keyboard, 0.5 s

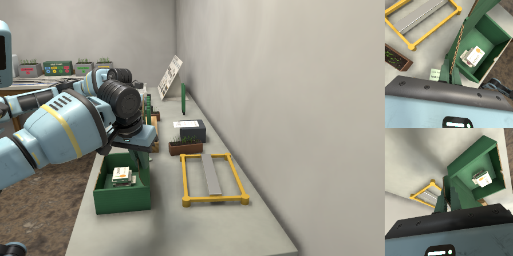R -132 352 660, 12 93 35, -94 0 34, 9. L -192 370 956, 38 81 -46, -77 1 -63, 2. Base. Camera 1307, 0 36 93, 100 0 0

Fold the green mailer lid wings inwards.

R> a14 r1 w9 e20 x1 L> a12 r1 s14 q19 x2
